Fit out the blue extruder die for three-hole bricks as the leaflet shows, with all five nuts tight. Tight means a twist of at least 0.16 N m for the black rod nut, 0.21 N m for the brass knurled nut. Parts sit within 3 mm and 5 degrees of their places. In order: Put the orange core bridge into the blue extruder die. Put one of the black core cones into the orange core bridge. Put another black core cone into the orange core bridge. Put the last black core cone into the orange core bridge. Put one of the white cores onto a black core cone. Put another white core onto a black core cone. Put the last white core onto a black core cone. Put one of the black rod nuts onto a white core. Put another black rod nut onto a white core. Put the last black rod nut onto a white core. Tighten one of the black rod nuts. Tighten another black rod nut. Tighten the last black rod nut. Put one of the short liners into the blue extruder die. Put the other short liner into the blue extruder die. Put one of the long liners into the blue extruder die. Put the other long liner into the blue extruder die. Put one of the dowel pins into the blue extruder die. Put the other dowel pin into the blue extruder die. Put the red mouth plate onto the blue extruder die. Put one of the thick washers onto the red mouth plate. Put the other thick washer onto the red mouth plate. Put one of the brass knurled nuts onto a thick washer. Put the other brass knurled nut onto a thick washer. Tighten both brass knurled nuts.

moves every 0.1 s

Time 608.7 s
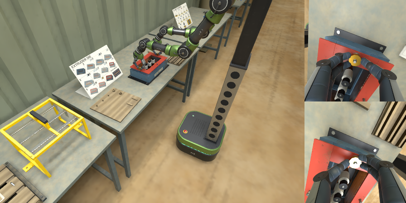C543 R516716661509600499599491493020t500479645i512515645m488517646e613651638 L475716598508600497406509532020t500520645i512482647m488484646e563650551

R501499499500490500500t500498500i500502500m500501500 L501498498500490500500t500502500i500498500m500498500
R501499498501478501500t500498500i500503500m500502500 L501498498500478500500t500502500i500497500m500497500
R501499498501462501500i500502500m500502500 L501498498500463500500t500502500m500497500
R501498499500446501500 L501499498500447500500i500498500m500498500
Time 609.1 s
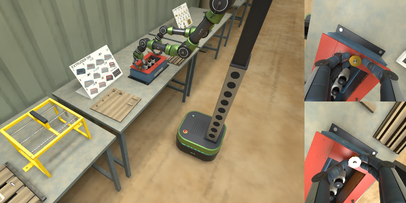C543 R517716661510600501599490514026t500476645i512518646m488519646e612650638 L475716597509600499401509511027t500524645i512479647m488481646e562650552

R501498500500436501500 L501499499500437500500
R501499499499431501500 L501499499499431501500i500498500m500499500
R500499499499429501500 L501499500499429501500t500499500m500498500
R501499499499429500500 L501499499499428501500
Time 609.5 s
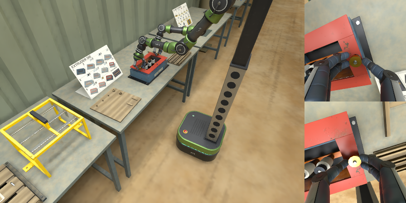C543 R517716661506600508561490578026t500476645i512518646m488520646e606646643 L476716597508600506421510440029t500524645i512477647m488479646e558646557

R501498499499429500500 L501498498499428500500
R502498499499429500500t500502500 L502498498499429500500m500499500
R502498499499428500500 L502498498499429500500
R503498499499428499500 L503498499499429499500t500501500
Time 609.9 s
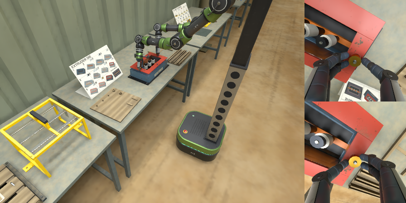C543 R517716661498600510483490598025t500477645i512519646m488520646e595638646 L476716597500600510491510401029t500523645i512477647m488478646e548638563

R503497499499429499500t500502500 L503498499499429499500m500499500
R503498499500429499500 L503498499500429499500
R503498499500429499500i500498499 L503498499500429499500
R503498499500429499500 L503498499500428499500
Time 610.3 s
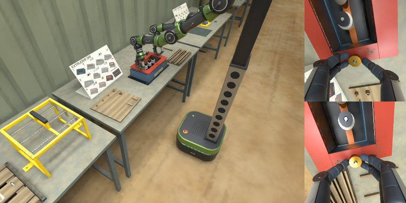C543 R517716661492600505416490554025t500478645i512519646m488520646e586630646 L475716597493600507567510427030t500524645i512477647m488477646e539629565

R503497500500429499500t500501499 L504497499500428499500
R503498500500428499500i500497499 L503497500500428499500
R503498501501428500500 L504498500501429500500
R502498501501428500500i500497499 L502498501501429500500
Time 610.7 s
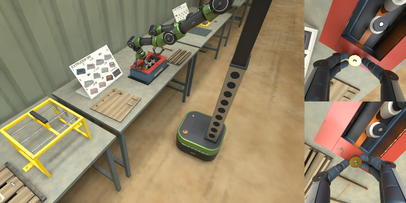C543 R517716661491600497404490474024t500478644i512519645m488520646e586631641 L476716597491600499600509501030t500524645i512477647m488477646e537630561

R503498501501429500500 L503499501501429500500
R502499501501429500500 L502498501501429500500
R502499501501429500500 L502499501501428500500
R501499501501429500500 L501499501501428500500
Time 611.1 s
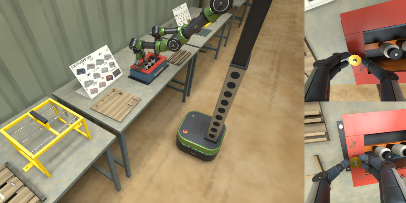C543 R517716661496600491454490412024t500478644i512518645m488520646e595640636 L476716597494600492567510574030t500524645i512477647m488477646e545639554

R501499501501428500500t500500501 L501499500501428500500
R501499500501428500500 L500499500501429501500
R501499500501429501500i500498500 L501499501501429501500
R500499500501429501500 L500499501500429502500
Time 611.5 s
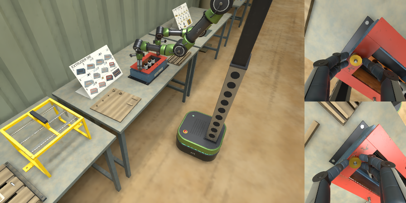C543 R517716661503599491525490404025t500477645i512517645m488520646e606647635 L476716597501600490501510600031t500525645i512477647m488477646e555647550

R500499500500434501500t500502499i500499500 L500498500501433502500
R500499500500441502500i500501500 L500498501501441502500
R500499500500456502500t500503499 L500499500501457502500
Rt500503499i500502501 L500499500500475501500
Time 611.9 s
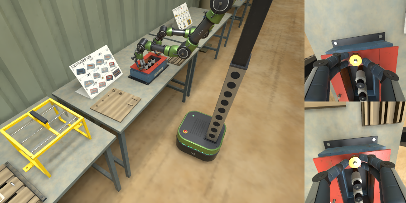C543 R517716661508600495584490446025t500477645i512517645m488520646e612650636 L475716597506600493432509573031t500525645i512477647m488477646e562650549

R501499500500489501500
Rt500503499
hold
Ri500499499
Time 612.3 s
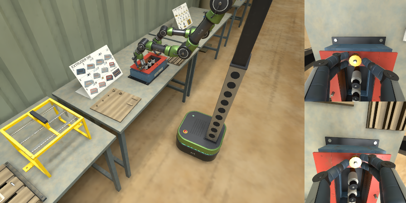C543 R516716661508600496591491460024t500478645i512519646m488520646e612651636 L475716597507600494422509562031t500525645i512477647m488477646e562650550

hold
hold
L502500500
Ri500499500
L502500500
Rt500503499i500498500
L502499500
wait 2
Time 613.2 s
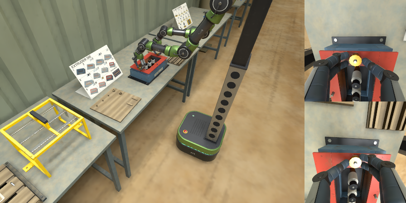C543 R516716661508600496591491460024t500478644i512518646m488520646e612651636 L475716597507600494422509562031t500525645i512477647m488477646e562650550

R501499499500502500500t500498501i500502501m500496500 L502499500500501500500t500496500i500505500m500504500
R501499499500503500500 L501499500500503500500
R502499500500504500500t500498501m500496500 L501499500500504500500t500496500i500505500m500504500
R501499500500505500500t500508498i500494498m500495498 L501499499500505500500t500501500i500505500m500504500
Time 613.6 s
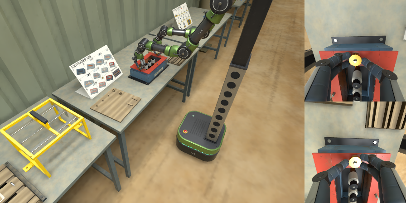C543 R517716661508600496590491458025t500476645i512520646m488518646e612651636 L475716598507600494424509564025t500523645i512481647m488480646e562650550

R501499500501508500500t500515495i500489496m500491496 L502499499500508500500m500504500
R501499500500512500500t500512496i500492497m500493497 L502499500500513500500t500494498i500504498m500502499
R502499500500522500500t500512496i500491498m500491497 L502499500500522500500t500483494i500509496m500508497
R502499501500533500500t500515495i500489497m500489496 L502499501500533500500t500474489i500516493m500515494
